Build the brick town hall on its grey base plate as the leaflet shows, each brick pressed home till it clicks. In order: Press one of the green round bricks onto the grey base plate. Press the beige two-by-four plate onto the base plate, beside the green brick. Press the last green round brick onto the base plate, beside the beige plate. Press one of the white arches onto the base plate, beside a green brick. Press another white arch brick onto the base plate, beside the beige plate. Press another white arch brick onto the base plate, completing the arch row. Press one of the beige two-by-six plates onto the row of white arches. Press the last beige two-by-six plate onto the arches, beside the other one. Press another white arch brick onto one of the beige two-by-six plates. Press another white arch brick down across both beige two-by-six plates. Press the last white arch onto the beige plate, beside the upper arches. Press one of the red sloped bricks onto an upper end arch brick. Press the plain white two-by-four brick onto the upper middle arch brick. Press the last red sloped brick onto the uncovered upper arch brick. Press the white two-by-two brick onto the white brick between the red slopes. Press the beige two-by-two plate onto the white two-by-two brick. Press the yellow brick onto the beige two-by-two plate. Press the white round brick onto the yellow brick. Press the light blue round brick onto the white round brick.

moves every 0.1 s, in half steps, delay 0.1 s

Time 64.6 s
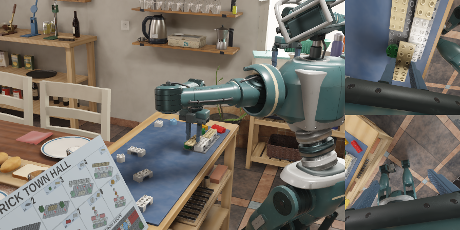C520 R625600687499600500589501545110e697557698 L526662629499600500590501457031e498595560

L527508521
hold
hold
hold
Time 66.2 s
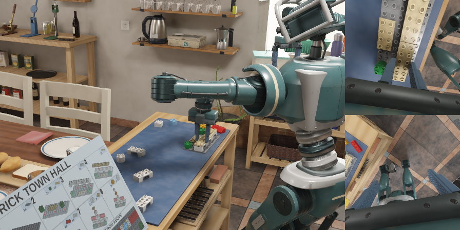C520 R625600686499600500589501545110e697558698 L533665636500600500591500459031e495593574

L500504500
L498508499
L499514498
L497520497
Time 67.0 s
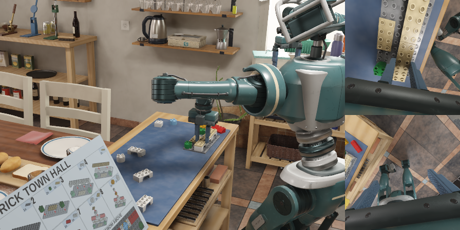C520 R625600686499600500589501545110e697557698 L533667636500600501591501459031e495594573

L495532494
hold
hold
L497514497e500496506
L498500499496500499510e501490511
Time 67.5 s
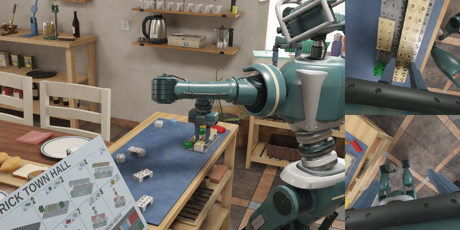C520 R625600686499600500589501545110e697558698 L533667636500600501591501459031e495594573

L500496500498500499507
hold
hold
L500498500
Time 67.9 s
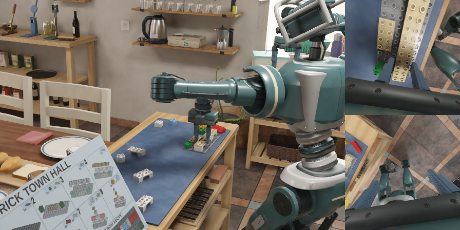C520 R624599687499600500589501545110e697558698 L533666636500600501591500459038e495593573

L500484500
L494470500500496500505
L463468491499476502500
L428476482498452501508
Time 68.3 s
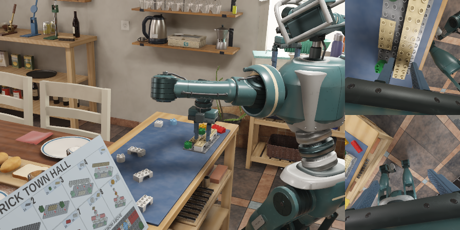C520 R625599687499600500589501545110e697558698 L533663636500600501592500460040e495592572

L401486476498432499500
L385494472500422500500
L380498470500418500500
L378500469499416502500
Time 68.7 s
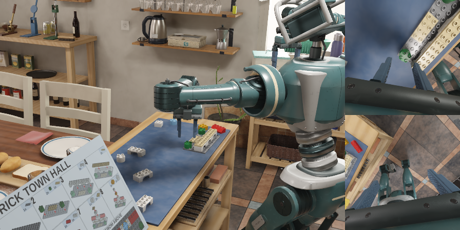C520 R625599687499600500589501545110e697558698 L514659631500600500600500503048e499596558

L378502469499416502500
L378504467499418502500
L380508470499420502500
L385510472498424501500
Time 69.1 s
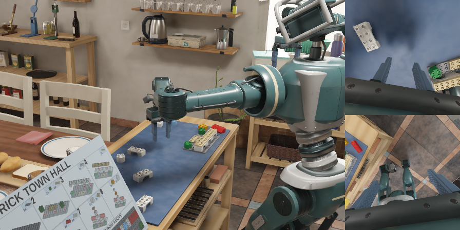C520 R625599687499600500589501545110e697558698 L489659624501600501581499559048e502599550

L409514477498438501500
L436516485499456502500
L466512494499478502500
hold
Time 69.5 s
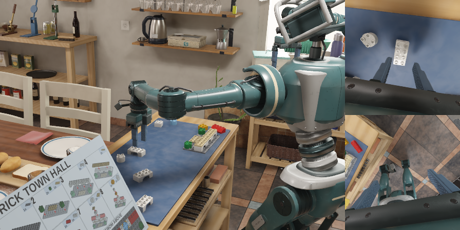C520 R624599687499600500589501545110e697558698 L470662619501600500547499588048e501598551

hold
hold
L499514502
L498528501
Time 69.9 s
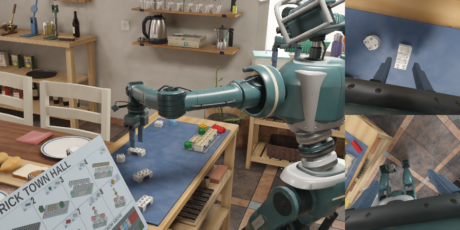C520 R625599687499600500589501545110e697558698 L469663619500600500544500590048e501598552

L498536501
L499532502502500501497
L500524500
L501514498500500500460
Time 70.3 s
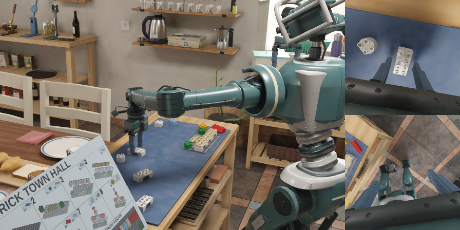C520 R625599687499600500589501545110e697558698 L468669620500600500544500590046e500598553

L500506500500500500460
L499502502500500500464
L500500500
L500496500
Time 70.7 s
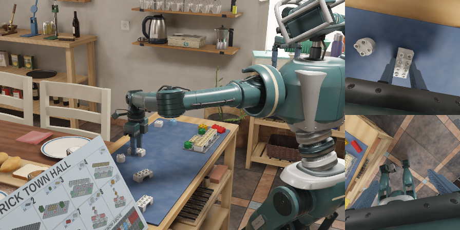C520 R625599687499600500589501545110e697558698 L468671619500600500544500590031e500598553

L500478500
L505460504500502500500
L534458519500518500500
L568468537500540500500
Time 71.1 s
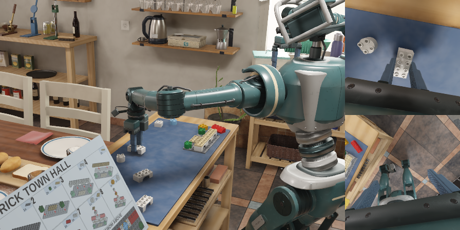C520 R625600687499600500589501545110e697558698 L469667620500600500545500590031e501598552

L598478555500556500500
L614484564500564500500
Re500500500 L620488566500568500500e484480547
L621490564501570498500e481472561
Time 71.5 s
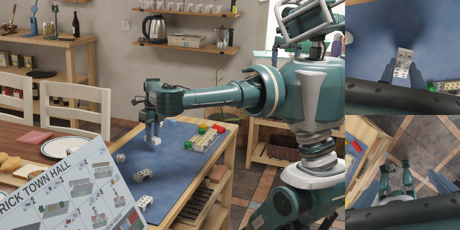C520 R625600687499600500589501545110e697558698 L487661630499600500573500568031e499597556

L618490565501570498500
L623494564499570498500
L622494566501570498500
L620494566501568498500e497466614
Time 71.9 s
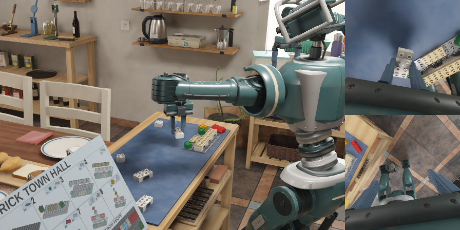C520 R625599687499600500589501545110e697558698 L512659643499600500597501524031e495592571

L616496564501568498500
L611500561501564498500
L590506548501552498500
L562510536501536498500
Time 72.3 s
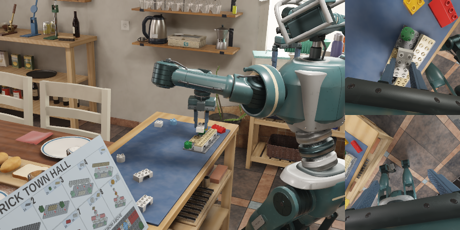C520 R625600687499600500589501545110e697558698 L536659657499600500597500475031e496586596

L530508519502518499500
L510504507
hold
hold
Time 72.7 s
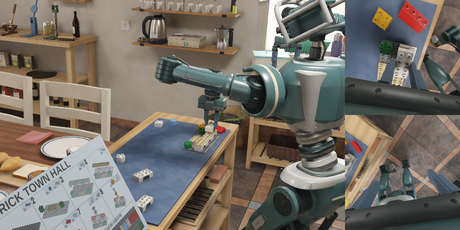C520 R625600687499600500589501545110e697558698 L545660662500600500591500459031e498586605

hold
hold
L501504498
L502508499
L502510499
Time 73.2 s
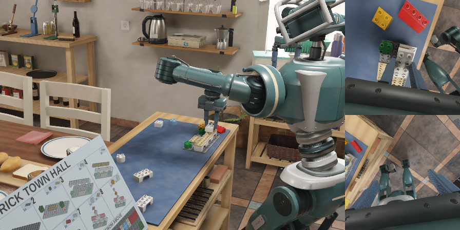C520 R625600687499600500589501545110e697558698 L545661661500600500591500459031e498586605

L502508501
L501506502
L501502504
L499502504500500500500
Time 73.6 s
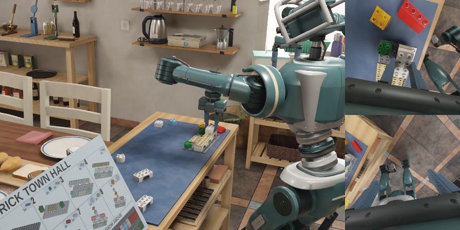C520 R625599686499600500589501545110e697558698 L545662661500600500591500459031e498587606

L496502501
L497502497
L500502494
L504502495
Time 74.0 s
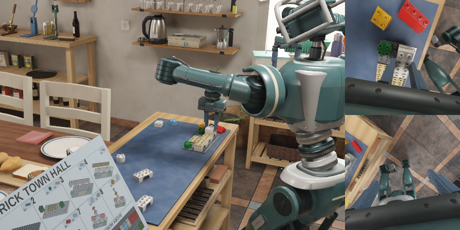C520 R625600687499600500589501545110e697558698 L545662662500600501591500459031e498587606

L505502497
L504502501
L501504502
L500508500
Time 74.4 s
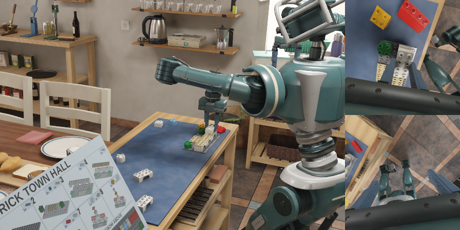C520 R625599687499600500589501545110e697558698 L545662661499600500591501459031e498587606

L498512499
L499518498
L497520497
L497522497
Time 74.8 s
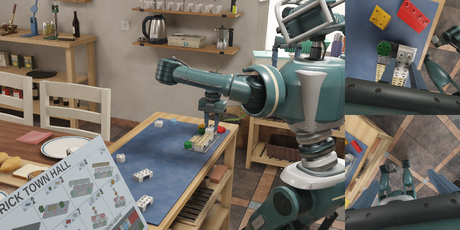C520 R625599686499600500589501545110e697558698 L545663661500600501591501459031e498587606

L497526497
L497530495
hold
L497532495
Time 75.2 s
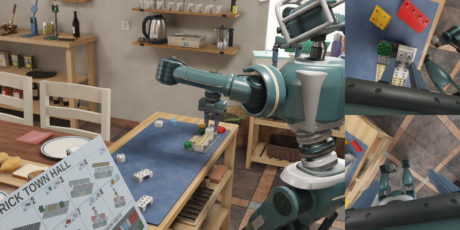C520 R625599686499600500589501545110e697558698 L545663661500600501591501459031e498587606

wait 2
L499516498e504498507
L500504500498500499510
L500500500498500499507
hold
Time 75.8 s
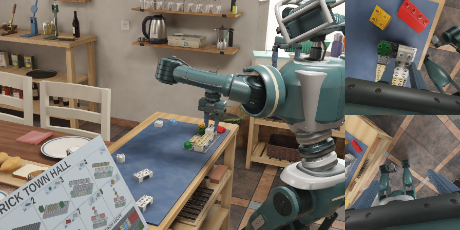C520 R625600687499600500589501545110e697558698 L545663661500600501591500459032e498586606

hold
L502496501
L499478502
L497460497500502500504
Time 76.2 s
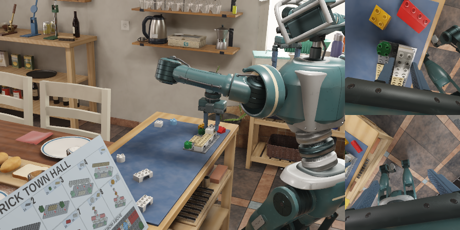C520 R625599687499600500589501545110e697558698 L545663661500600500591500459038e499586606

L478462470500504500500
L454476438500506500506
L433490411500510500500
L424496400500512500500
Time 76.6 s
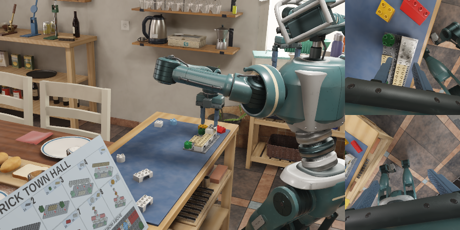C520 R625600687499600500589501545110e697558698 L541656655500600500590500457048e496585596

L421502395500512500500
L421504395499512502500
L420506392498512501500
L419508394498512501500
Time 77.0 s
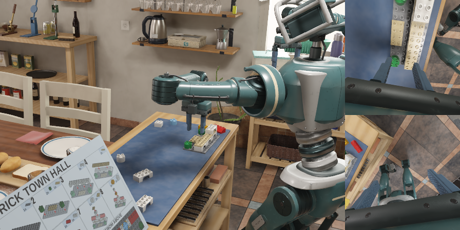C520 R625599687499600500589501545110e697558698 L524656634500600501586500449048e497594563

L419508394499512502500e572560367
L417508394499512502500e580562386
L417508394499512502500
L418508392498512501500
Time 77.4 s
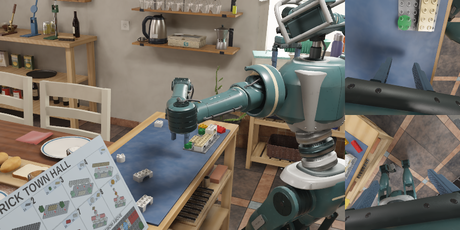C520 R625599687499600500589501545110e697558698 L508657611500600501582501442048e511606536

L416508391498512501500e567524443
L415508393498512501500e560520453
L419512394498512501500e547514468
L424514400498510501500e537506476
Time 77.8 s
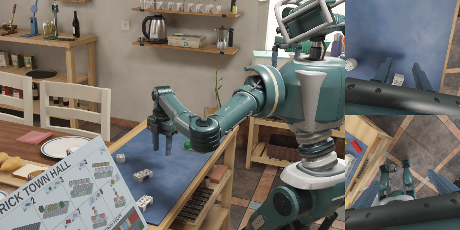C520 R625600687499600500589501545110e697558698 L491659589500600501576500435048e526613522

L439516419498508501500e524502484
L456516445499506502500
L475510472499504502500
hold
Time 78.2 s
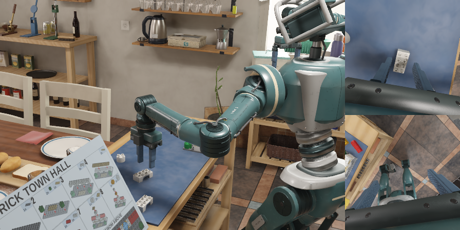C520 R625599687499600500589501545110e697558698 L479662572500600500572500431048e532614519

hold
hold
L498516499
L496530499
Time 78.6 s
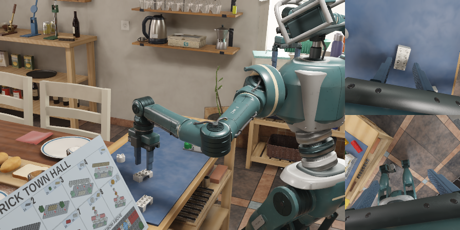C520 R625599687499600500589501545110e697558698 L478662571500600500572500430048e532613519

L496538499
L498534499500500500497e502508501
L500524500
L500514500500500500460
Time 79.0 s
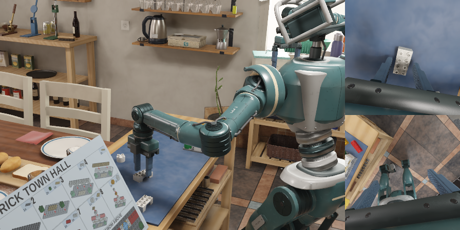C520 R625599687499600500589501545110e697558698 L477669571500600500572500430045e532614519

L500506500500500500460
L500502500500500500464
hold
L500496500
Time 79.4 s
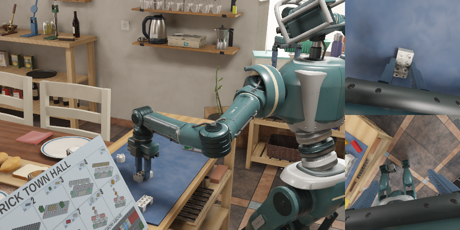C520 R625600687499600500589501545110e697558698 L477671571500600500572500430031e532614519

L500478500
L505462506
L525460528500496500500e498500501
L547468558500492500500e489504507
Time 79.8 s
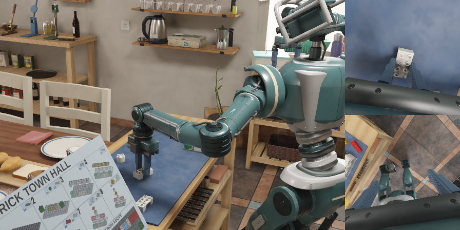C520 R625600687499600500589501545110e697558698 L478667571500600500572500430031e532613519

L565478582500488500500e479500513
L576484594501488498500e466496521
L583488600501486498500e455492530
L583490600501486498500e444486541
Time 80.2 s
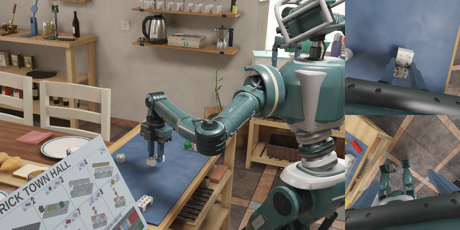C520 R625599687499600500589501545110e697558698 L490662586499600500577500436031e528613521

L583492600501486498500e434478553
L584494601502486499500
L584492601502486499500
L584492601501486498500
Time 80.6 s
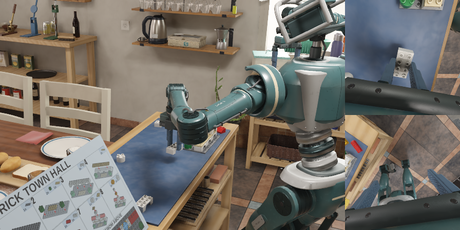C520 R625600687499600500589501545110e697558698 L507660607499600500583500444031e514608532

L583494600501486498500
L583498600501486498500
L583500600501486498500
L578502595501488498500e472440655
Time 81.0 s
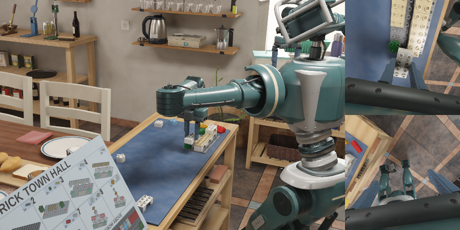C520 R624600687499600500589501545110e697558698 L524658628499600499588500452031e499595558

L561506575502490499500
L543508553502492499500
L521508527
L507504511
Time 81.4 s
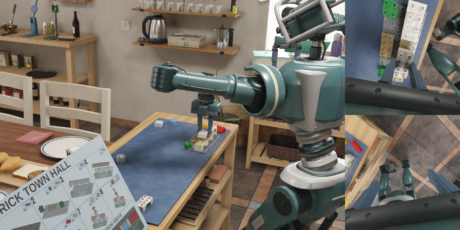C520 R625600687499600500589501545110e697558698 L537659644499600500591500459031e495587584

hold
hold
L500504508
L500508515
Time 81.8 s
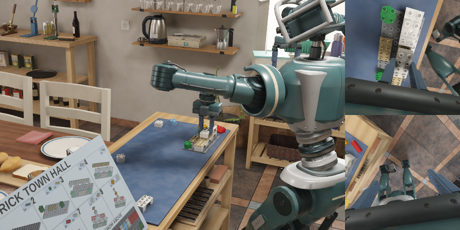C520 R625600687499600500589501545110e697558698 L538660645500600500591500459031e495587586

L500510513
L500508506
L502506501
L504504499
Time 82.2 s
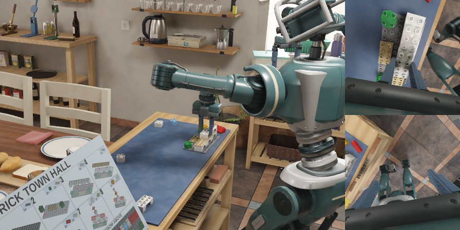C520 R625599687499600500589501545110e697558698 L538662647500600500591500459031e495587588

hold
L504504499
hold
L500504500
L498508499
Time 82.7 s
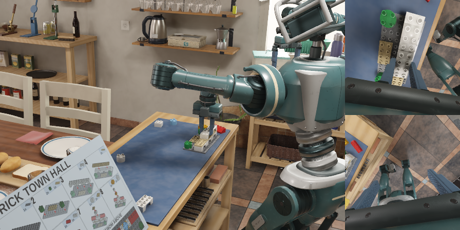C520 R625600687499600500589501545110e697558698 L538662647499600500591500460031e495587589

L498512499
L497516497
L497518497
L497520497
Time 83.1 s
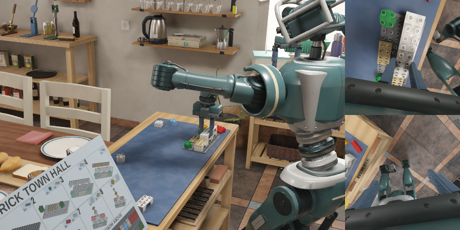C520 R625599687499600500589501545110e697558698 L538663647500600500591500459031e495587589

L495524496
L495526496
L495528496
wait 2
L497514497
L498502499498500499510
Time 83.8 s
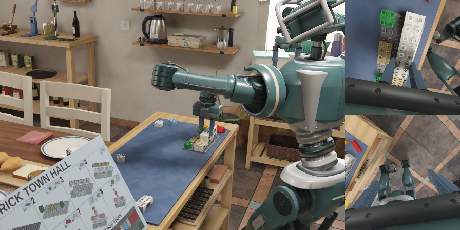C520 R625600686499600500589501545110e697558698 L538663647500600501591500459031e495587589

L500500500498500499507
hold
hold
L500496500
